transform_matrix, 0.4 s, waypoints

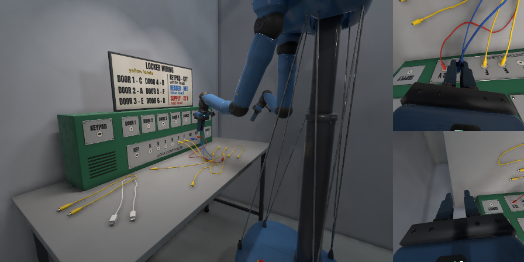R 351 -449 990, 46 7 -88, -15 99 0, 28. L 567 7 960, 24 -6 -97, 32 95 2, 15. Base. Camera -133 1027 1157, 57 -80 -17, -81 -58 -2
right matrix: -0.874 -0.147 0.463 0.351 -0.130 0.989 0.068 -0.449 -0.468 -0.001 -0.884 0.990; gripper: 0.028
left matrix: -0.914 0.324 0.244 0.567 0.318 0.946 -0.064 0.007 -0.251 0.019 -0.968 0.960; gripper: 0.015
base: 0.000 0.000 0.000

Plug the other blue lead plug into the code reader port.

right matrix: -0.874 -0.147 0.463 0.351 -0.130 0.989 0.069 -0.449 -0.468 0.000 -0.884 0.989
left matrix: -0.938 0.094 0.334 0.577 0.098 0.995 -0.006 -0.133 -0.333 0.027 -0.943 1.006; gripper: 0.000
